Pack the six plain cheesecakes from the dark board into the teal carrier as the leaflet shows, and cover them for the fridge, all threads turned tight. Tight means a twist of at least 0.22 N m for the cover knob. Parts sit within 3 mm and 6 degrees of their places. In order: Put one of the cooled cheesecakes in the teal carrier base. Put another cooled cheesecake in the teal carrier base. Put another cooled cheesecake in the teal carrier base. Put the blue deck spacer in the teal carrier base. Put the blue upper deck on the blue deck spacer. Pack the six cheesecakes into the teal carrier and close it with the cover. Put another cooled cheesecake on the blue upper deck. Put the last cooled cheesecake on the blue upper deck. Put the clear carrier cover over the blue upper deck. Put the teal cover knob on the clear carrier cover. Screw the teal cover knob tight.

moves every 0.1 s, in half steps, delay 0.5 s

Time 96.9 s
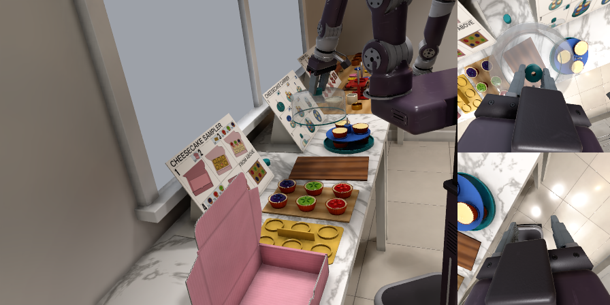C523 R665636621490594533595500530069e681521571 L567598587482593531587501548035e594487533

L562520577502528499500
L548514562503524501500
L533508543502516499500
L517504520502508499500
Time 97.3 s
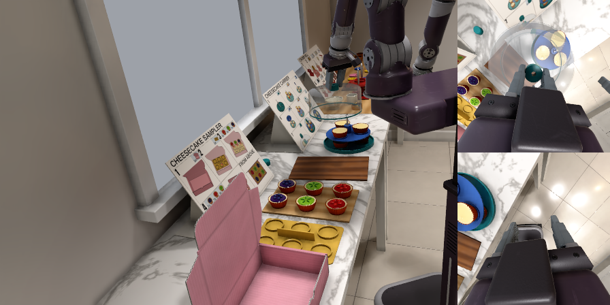C523 R665636621489594533595500530069e681521571 L586601603490594534597501525035e597491543

hold
L502496499
hold
hold
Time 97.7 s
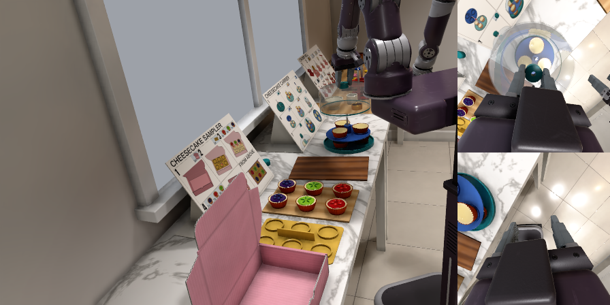C523 R665636621489594533595500530069e682521571 L599605619498594535600501504035e601496557

hold
hold
L498498497
hold
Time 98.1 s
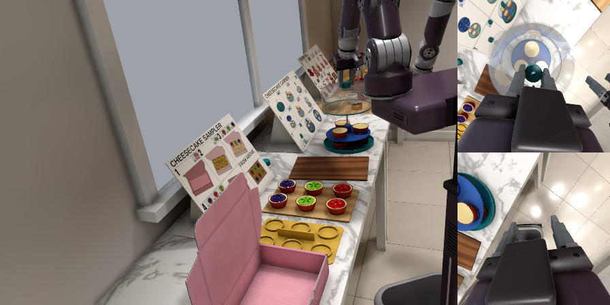C523 R665636621489594533595500530069e682521571 L601606622499594535600500501035e601498559

hold
hold
L500518500
L498540501
L498554501
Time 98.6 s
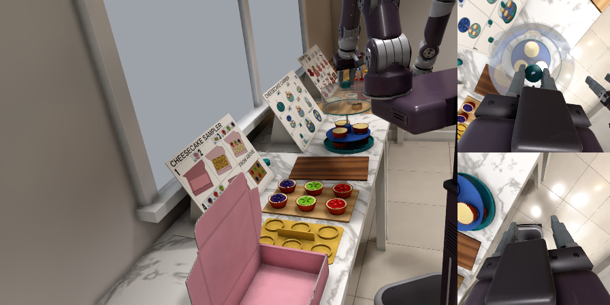C523 R665636621489594533595500530069e682521571 L601606622499594535600500501035e601498560

L500560500
L499560498
L500554496
L500546496
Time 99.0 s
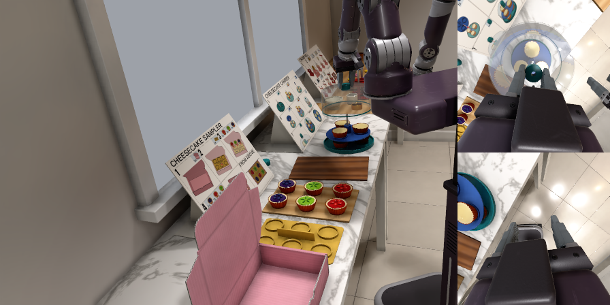C523 R665636621489594533595500530069e682521571 L601609623499594535600500501035e601499561

L500538496
L500520496
hold
hold
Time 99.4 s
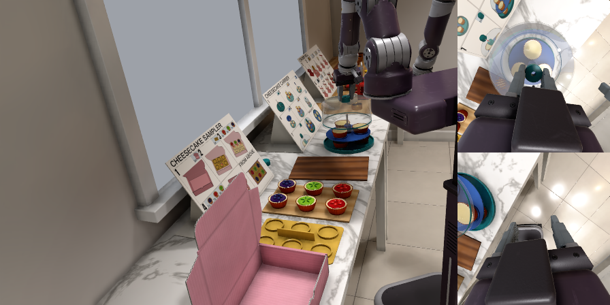C523 R665636621489594533595500530069e682521571 L600623623500594535600500501035e601507569

hold
L503510498
L503524498
L502526499
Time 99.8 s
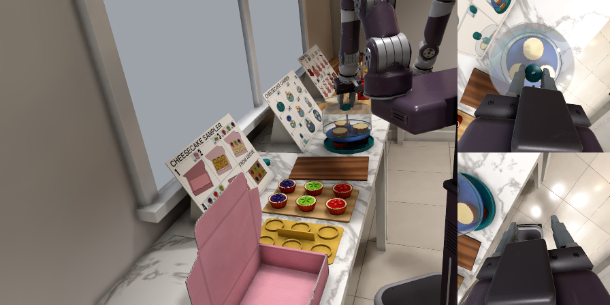C523 R665636621489594533595500530069e682521571 L600630623500594535600500501035e601513574

L502520499
L501522497
L501524497
L500524496
L500522496
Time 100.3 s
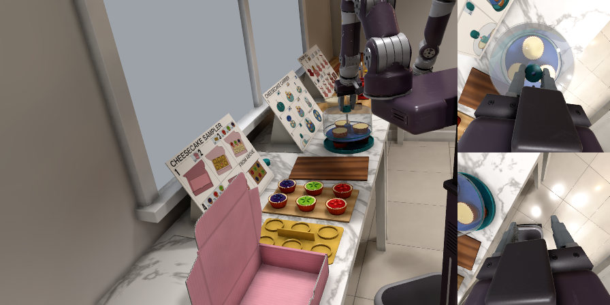C523 R665636621489594533595500530069e682521571 L601633623499594535600500501035e601516575

L500518496
L500512496
L498506497
L498502497500500500519
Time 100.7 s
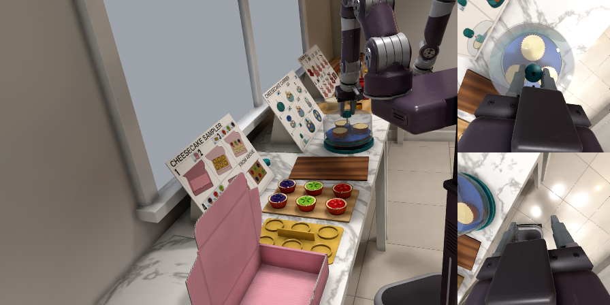C523 R665636621489594533595500530069e682521571 L601639623500594535600500501035e601520578

hold
hold
hold
hold
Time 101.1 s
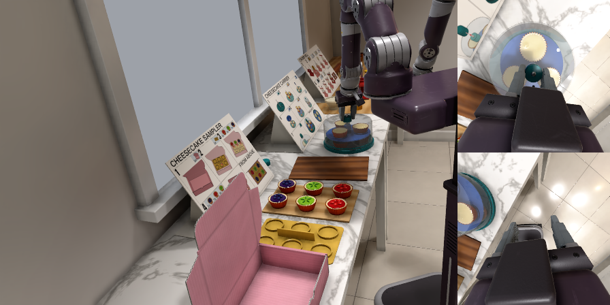C523 R665636621489594533595500530069e682521571 L601643623500593535600500501035e601524580

hold
L496474498
L485452495498496501500
L452454486495486499500
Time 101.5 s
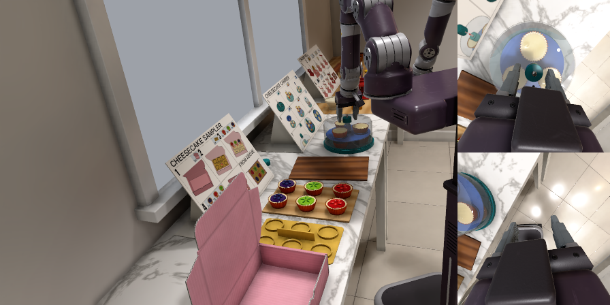C523 R665636621489594533595500530069e682521571 L601644623500594535600500501054e601524581

L418468479490476499500
L396478478487472498500
L391484476487470498500
L387488474489470497500
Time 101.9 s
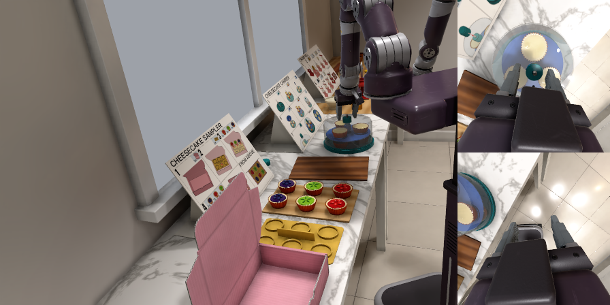C523 R665636621489594533595500530069e682521571 L600640623499594535600500501054e601523580

L386490472489470497500
L388492471486470496500
L389498473486470496500
L397512475489466497500
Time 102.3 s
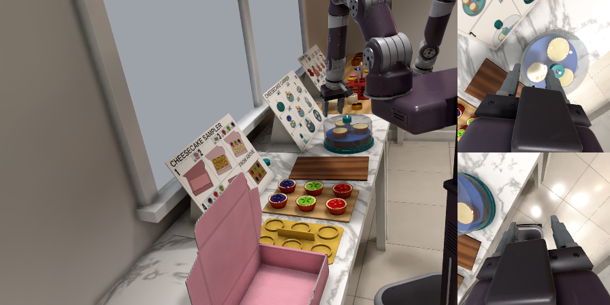C523 R665636621489594533595500530069e682521571 L582634619495596528598500519054e592516575

L407526476491464496500
L411536479491464496500
L413544479491464496500
L413552479492462495500
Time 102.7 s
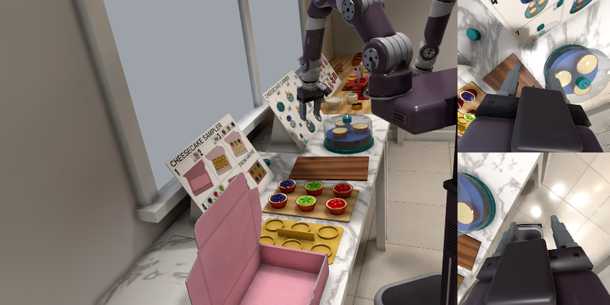C523 R665636621489594533595500530069e682521571 L558632614493598518592499540054e578516572

L412556478494462494500
L415556478494464494500
L421554480494468494500
L437544484495474496500
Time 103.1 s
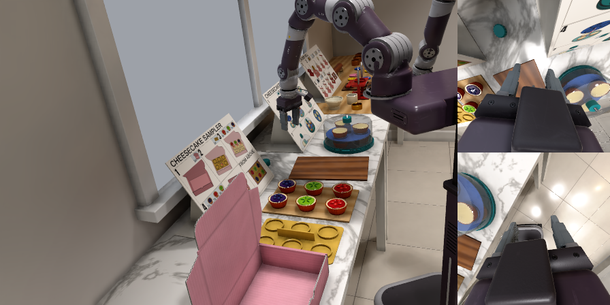C523 R665636621489594533595500530069e682521571 L537638609494599508578500563054e565523571

L456532489499482498500
L478516494
hold
hold
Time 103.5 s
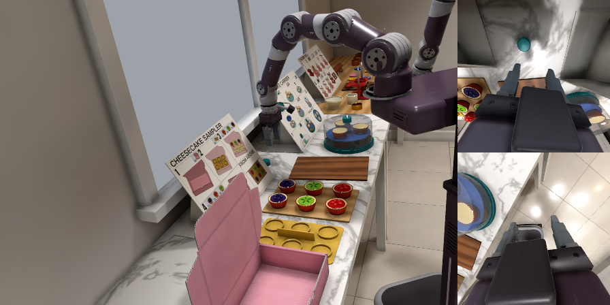C523 R665636621489594533595500530069e682521571 L518650605498600502558500582054e551539571

hold
hold
hold
hold
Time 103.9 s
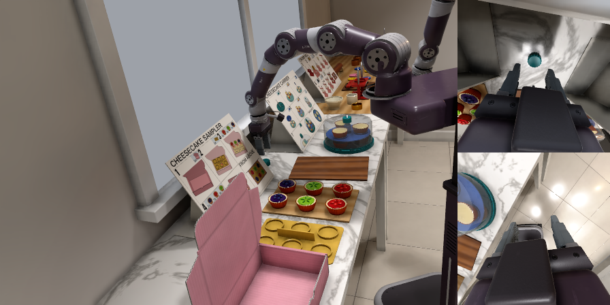C523 R665636621489594533595500530069e682521571 L509657603500600500548500587054e545550569

L503498501
hold
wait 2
L502514499500498500500
L500532500e494532506
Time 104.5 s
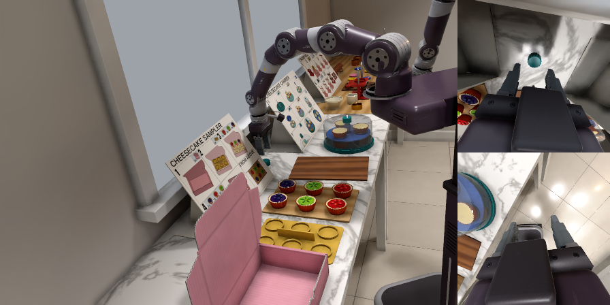C523 R665636621489594533595500530069e682521571 L509657603500600500549500587054e545550569

L500544500e495542508
L502546499e497544507
L502538499
L502526499
